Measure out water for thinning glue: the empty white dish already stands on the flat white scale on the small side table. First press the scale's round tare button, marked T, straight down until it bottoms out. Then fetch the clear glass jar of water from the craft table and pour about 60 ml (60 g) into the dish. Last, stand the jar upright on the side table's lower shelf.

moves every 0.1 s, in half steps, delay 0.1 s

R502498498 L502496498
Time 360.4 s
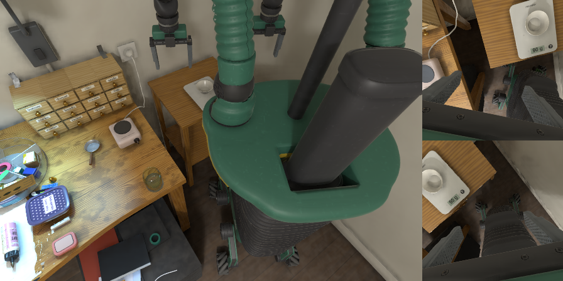C554 R549647457500600500599500510110e596538410 L464646437500600500599500510110e504533386

B499499504
B495495513
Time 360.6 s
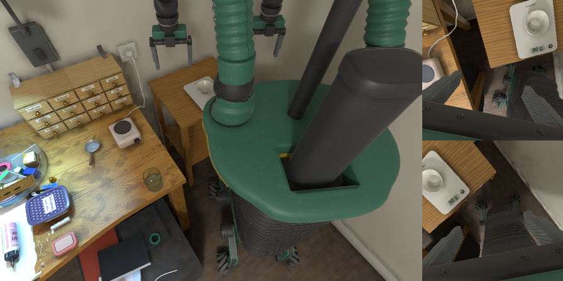C554 R549647457500600500599500511110e596538410 L464646436500600500599500511110e504533386

B491489526
B487484538
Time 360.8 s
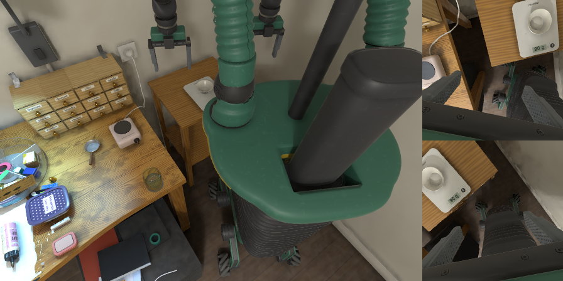C554 R547647455501600500599500514110e597538409 L462646431501600500599500514110e506533382

B484480549
B481476559
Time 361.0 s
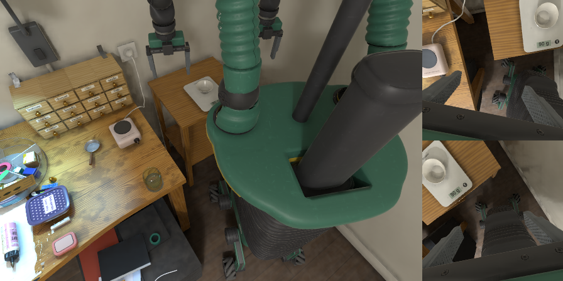C554 R545647450500600500598500522110e598538408 L463646420500600500598500522110e510533374

B478472566
B477471571
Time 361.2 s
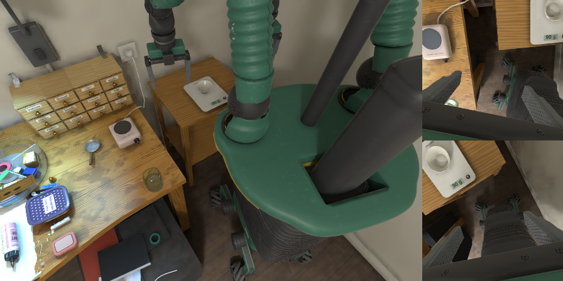C554 R544647446500600500596500529110e599538408 L464646409500600500596500529110e512533369

B477470574
B476470573
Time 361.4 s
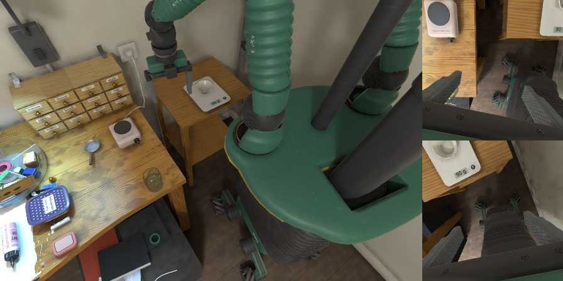C554 R542647438500600500592500539110e601538407 L467645393500600500592500539110e519533359

B477471571
B479473566
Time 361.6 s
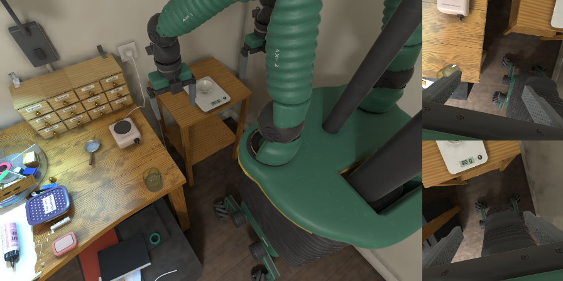C554 R541647429500600500586500552110e604538406 L472645374500600500586500552110e531533345

B481476559
B483480550
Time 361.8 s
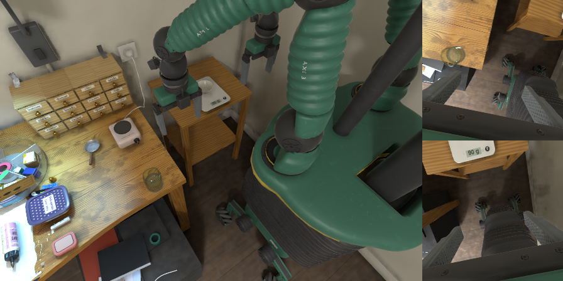C554 R541647422500600500580500560110e605538406 L478645361500600500580500560110e538533338

B487484539
B491489526
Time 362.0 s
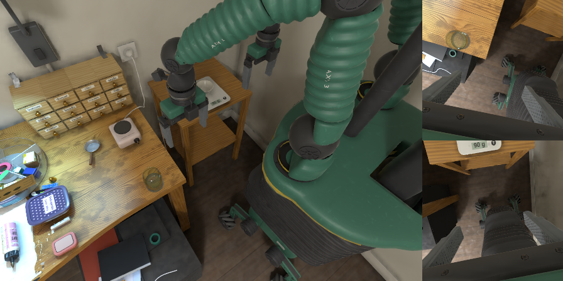C554 R541647418500600500576500565110e606538406 L482645353500600500576500565110e544533334

B495495513
hold
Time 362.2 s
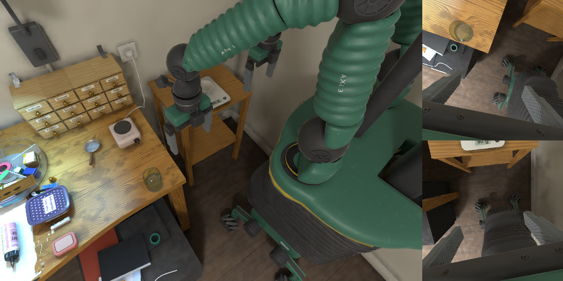C554 R542647417500600500575500566110e607538405 L484645350500600500575500566110e546533333

hold
hold
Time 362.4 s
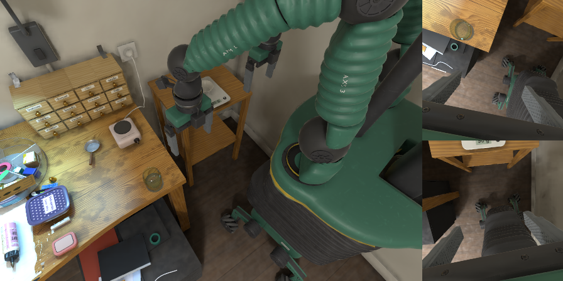C554 R541647417500600500575500566110e607538405 L484645350500600500575500566110e546533333

hold
hold
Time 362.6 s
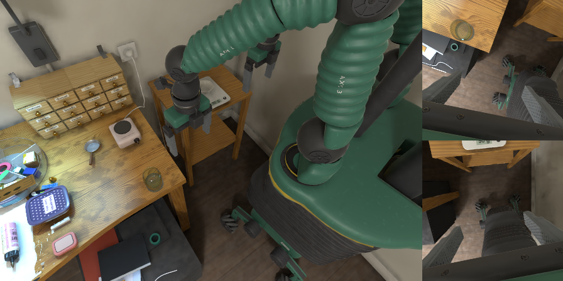C554 R541647416500600500575500566110e607538405 L483646350500600500575500566110e546533333

hold
hold
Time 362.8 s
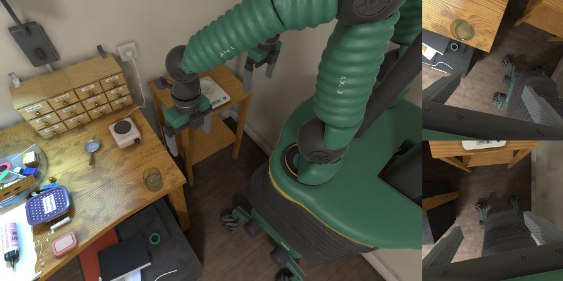C554 R541647416500600500575500566110e607538405 L484645350500600500575500566110e546533333

hold
hold
R502498502500500500495
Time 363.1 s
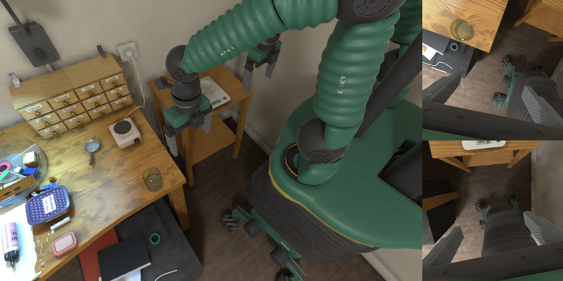C554 R541647416500600500575500566110e607538405 L483646350500600500575500566110e546533333

R499506508500502500500
R495516520500504500485
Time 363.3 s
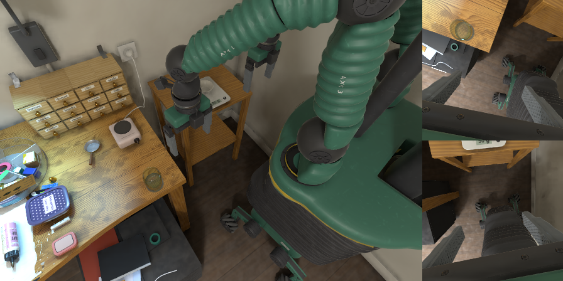C554 R540648417500600500575500566105e606538406 L484645350500600500575500566110e546533333

R487532539500510500500
R478546558500514502483
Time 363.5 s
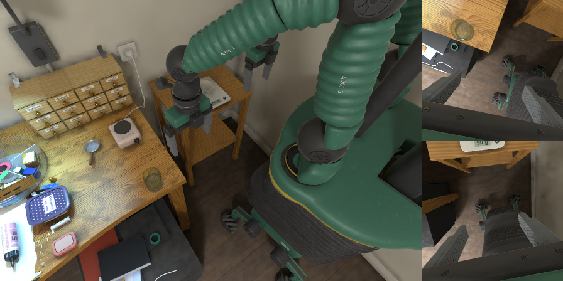C554 R540650419501600500576500565090e605539407 L484645350500600500575500566110e546533333

R473558568500516502500
R473562572500516502482
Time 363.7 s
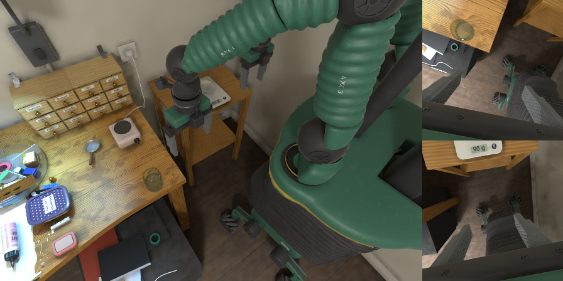C554 R536657428501600500581500559074e598544413 L483645350500600500575500566110e546533333

R471562574500516502500
R471562574502518502481
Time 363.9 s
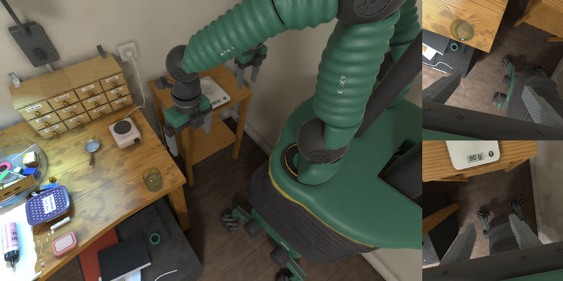C554 R532664436501600499584500554059e592549417 L483645350500600500575500566110e546533333

R471562574502518502500
R471562574502516502480
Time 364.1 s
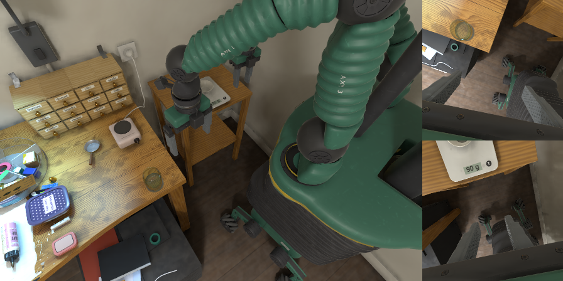C554 R529671444501600499588500548042e587555422 L483645350500600500575500566110e546533333

R471562574502516502500
R471562576502518502482
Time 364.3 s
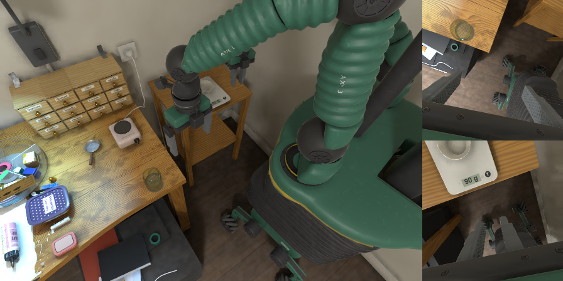C554 R527677449501600500590499545025e585559424 L483645350500600500575500566110e546533332

R471562574500518502500
R473564570500516502488
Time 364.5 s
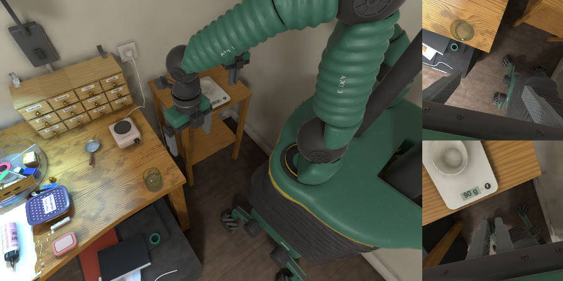C554 R522685459501600499593499537010e579571431 L483645350500600500575500566110e546533332

R476570560502514504500
R481574547502512504500
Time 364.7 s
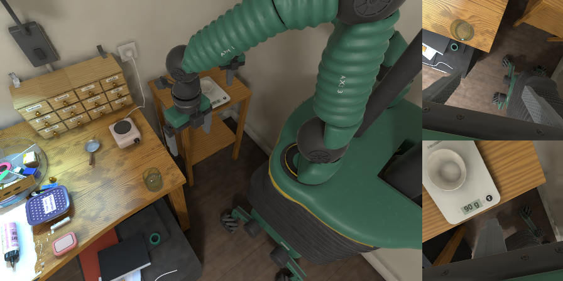C554 R520693466501600499595499532000e576580435 L483645350500600500575500566110e546533332

R490574529
R497568512
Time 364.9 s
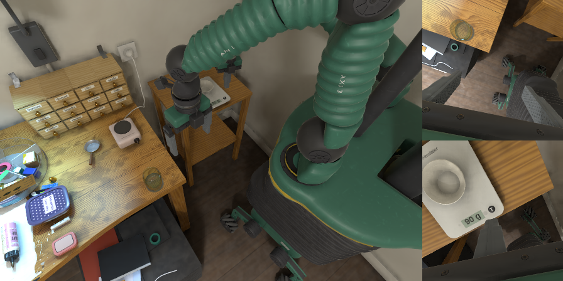C554 R518701470501600499596500529000e574589437 L483645350500600500575500566110e546533332

R500550502
R500530500
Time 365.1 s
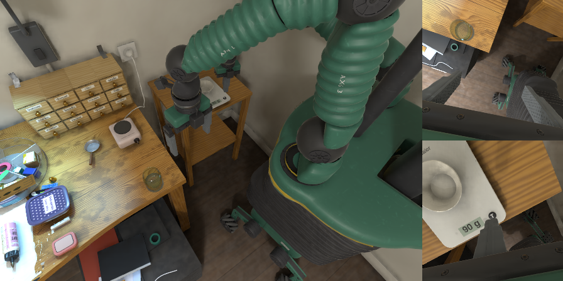C554 R518708470500600499596500529000e573594437 L483645350500600500575500566110e546533332

R502512500
hold
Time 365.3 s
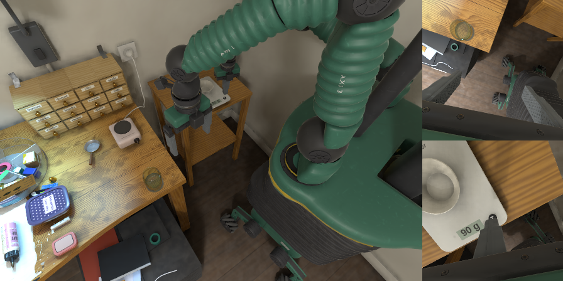C554 R518710470500600500596500529000e572595437 L483645350500600500575500566110e546533332

hold
hold
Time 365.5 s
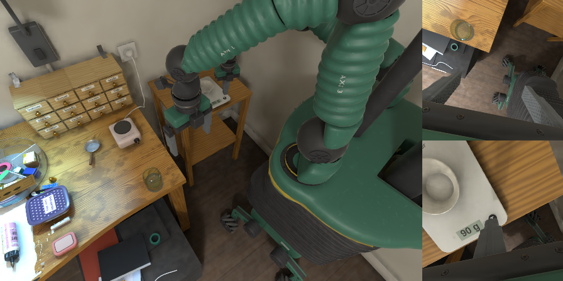C554 R518710470500600500596500529000e573595437 L483645350500600500575500566110e546533332

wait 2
R504494500
hold
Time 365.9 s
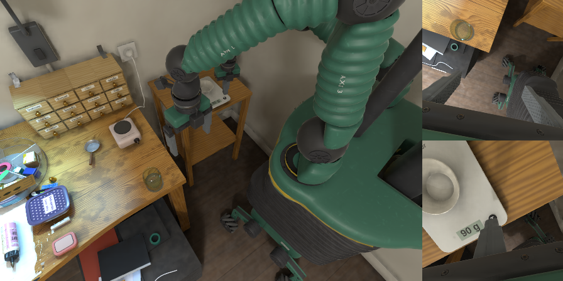C554 R518709470500600500596500529000e573594437 L483646350500600500575500566110e546533332

hold
R502496498
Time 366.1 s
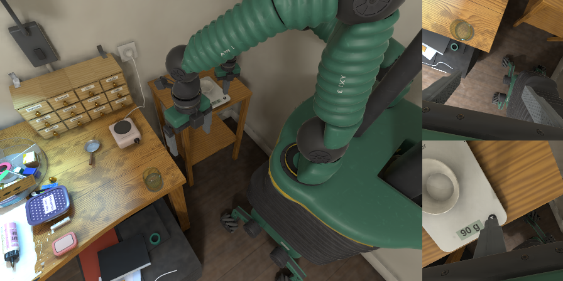C554 R518709470500600500596500529000e573594437 L484645350500600500575500566110e546533332

hold
hold
R502502502
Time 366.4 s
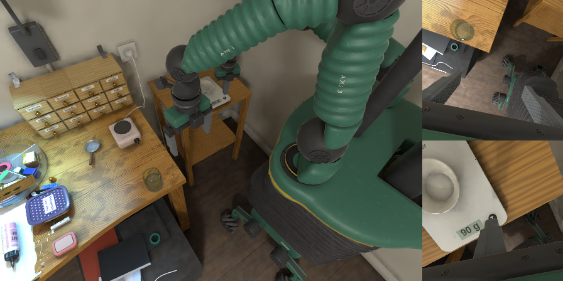C554 R518709470500600500596500529000e573594437 L483645350500600500575500566110e546533332

R502506502
R504508502500502500500
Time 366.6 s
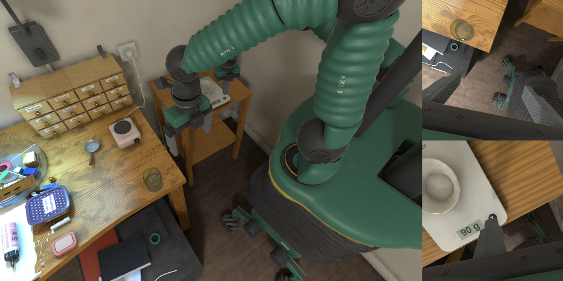C554 R518710470500600500596500529000e572595437 L484645350500600500575500566110e546533332

R504508500
R502508500
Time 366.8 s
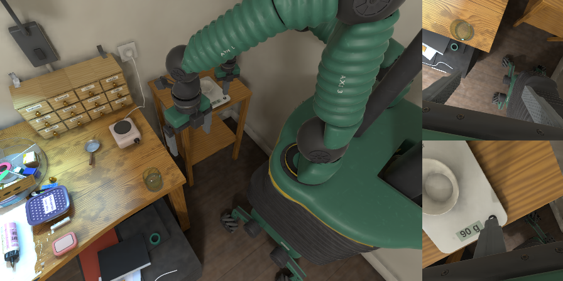C554 R518711470500600500596500529000e572596438 L483645350500600500575500566110e546533332

R502508500
R502508500
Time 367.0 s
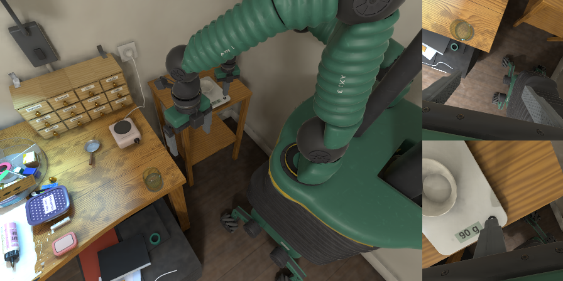C554 R518712470500600500596500529000e572597438 L483645350500600500575500566110e546533332

R502508500
R502508500
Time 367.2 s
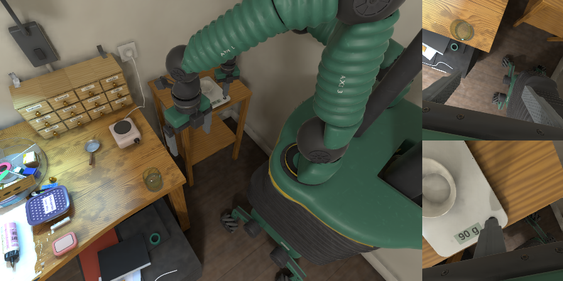C554 R518713470500600500596500529000e572598438 L483645350500600500575500566110e546533332

R502508500
R502508500
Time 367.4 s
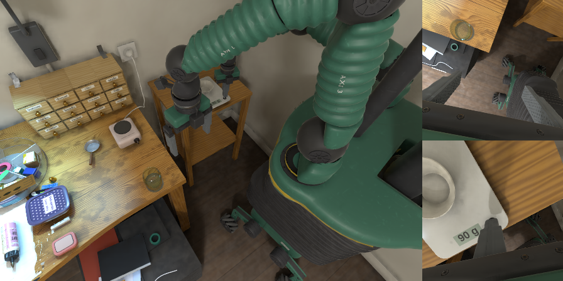C554 R518714470500600500596500529000e572599438 L483645350500600500575500566110e546533332

R502508500
R504508500
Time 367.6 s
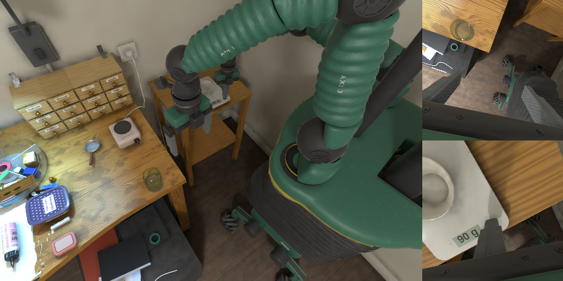C554 R518715470500600500596500529000e572600438 L483645350500600500575500566110e546533332

R504508500
R502508500
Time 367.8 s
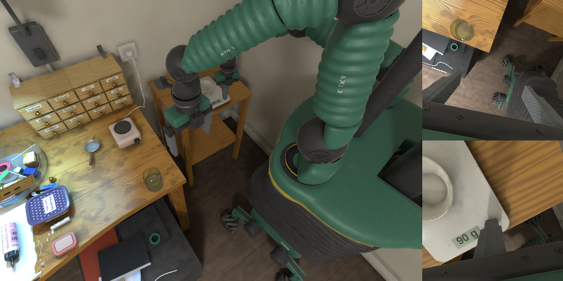C554 R518717470500600500596500529000e572601438 L483645350500600500575500566110e546533332

R502506500
R502508498
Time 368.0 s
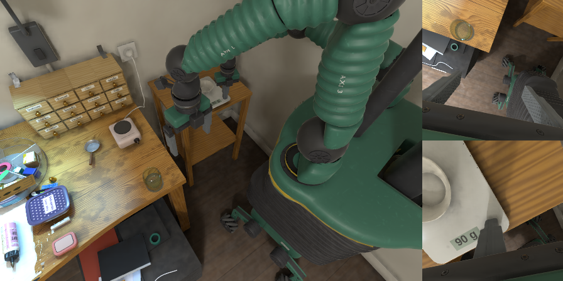C554 R518718470500600500596500529000e572602438 L484645350500600500575500566110e546533332

R502510498
R502498500
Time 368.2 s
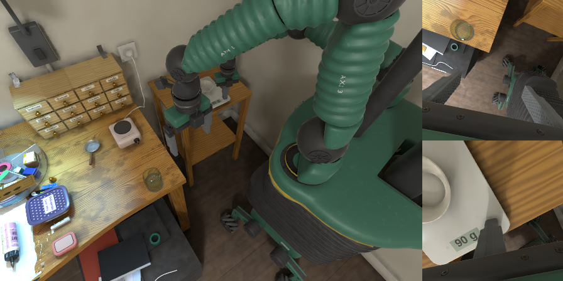C554 R518718470500600500596500529000e571603438 L484645350500600500575500566110e546533333

hold
hold
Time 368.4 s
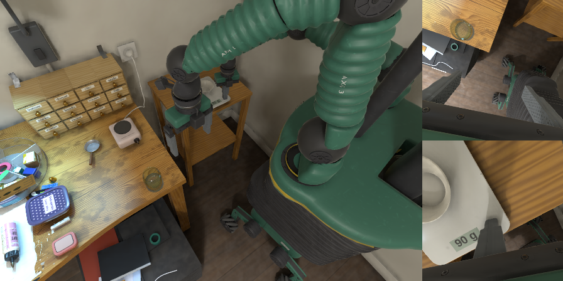C554 R518718470500600500596500529000e572602438 L484645350500600500575500566110e546533333

hold
hold
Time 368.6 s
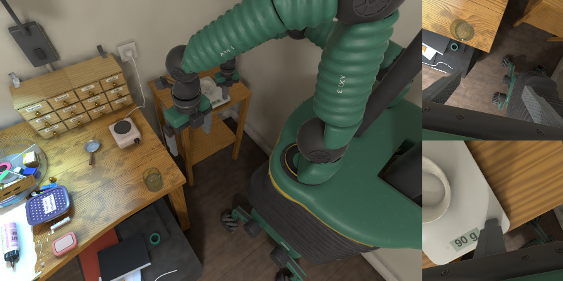C554 R518718470500600500596500529000e572602438 L483646350500600500575500566110e546533332

hold
R502484498 L494506498500498504500
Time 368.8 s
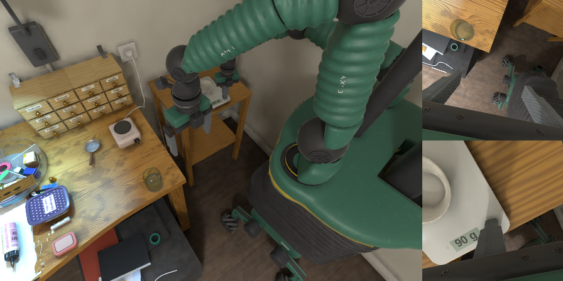C554 R518718470500600500596500529000e572602438 L484645350500600500575500566110e546533332

R502464498 L481520493500498506500
R504432500 L465540486499496512500
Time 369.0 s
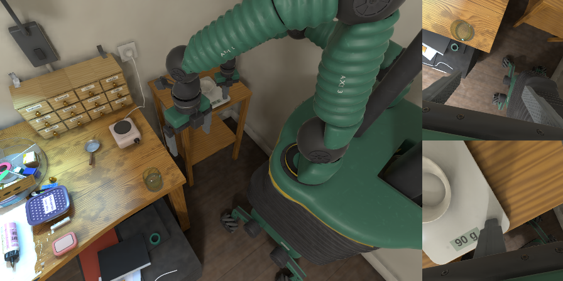C554 R518716470500600500596500529000e572599438 L482647350499600500574501567110e544534333

R508408499502500500512 L448556479499494518500
R518394495504498500500 L440568476501492522500
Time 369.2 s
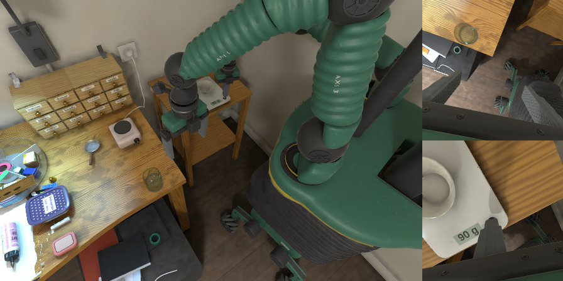C554 R518709470500600500596500529000e573591437 L477652349494600499573505568110e539535334

R530392492506498500528 L440574474502492524500
R543394489508498501500 L446574476504494526500
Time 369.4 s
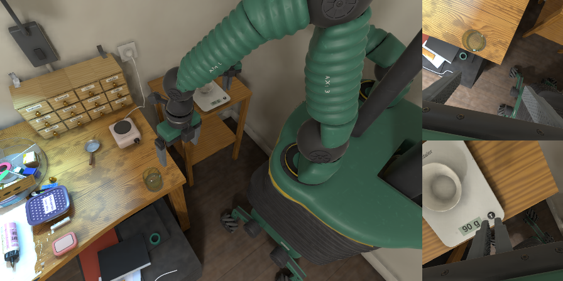C554 R520698470499600502596500529018e576580434 L471660346487599500571510570110e533537336

R555400488508498503524 L450572477504494528500
R561402488510500503500 L458568479506494526500
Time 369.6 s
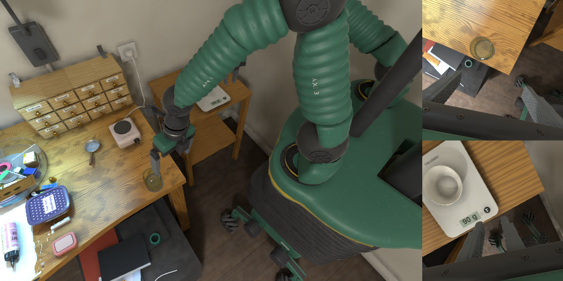C554 R525687468498600506595500530037e581568431 L465669343478598501568515572110e526541337

R561402488510500501524 L465562482508496526500
R561402486510498501500 L471560486512496525500
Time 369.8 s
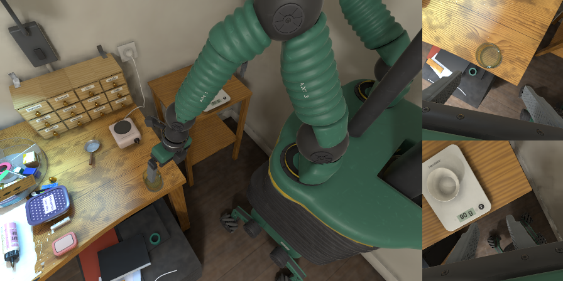C554 R530679468496600509595501530050e584562429 L461674342472596502566518573110e522542336

R561402488512498501524 L477556490514496525500
R561402488512498501500 L485550493514494523500
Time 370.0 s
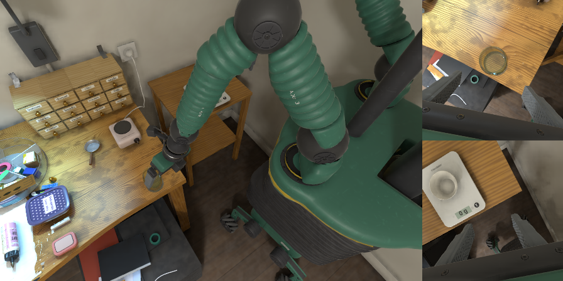C554 R537667466495599514595501531075e595549420 L457683340462592505562521575110e512549330

R561404486510498501522 L492544497516494523500
R559408488510500501500 L498540500520494523500
